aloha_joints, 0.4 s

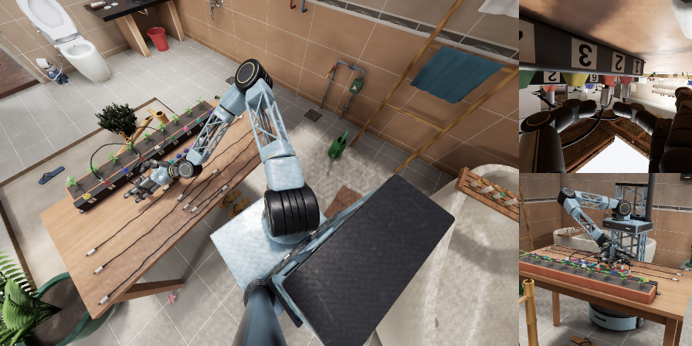R joints 29 77 55 126 -29 -45 -143, 671 380 84, 59 78 -22, -80 60 -1, 23, tips 0 -25 158, 30 117 163, 0 21 160, -30 117 163. Torso joints 495. Base. Camera -8 163 829, 39 -30 -87, -61 -79 0
[0.507, 1.350, 0.963, 2.202, -0.512, -0.792, -2.499, 0.15, 0.000, -0.025, 0.158, 0.030, 0.117, 0.163, 0.000, 0.021, 0.160, -0.030, 0.117, 0.163, 0.495, 0.000, 0.000, 0.000]

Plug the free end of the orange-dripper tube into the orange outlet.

[0.510, 1.353, 0.961, 2.198, -0.517, -0.787, -2.496, 0.08, 0.000, -0.019, 0.158, 0.030, 0.124, 0.157, 0.000, 0.016, 0.160, -0.030, 0.125, 0.157, 0.495, 0.000, 0.000, 0.000]
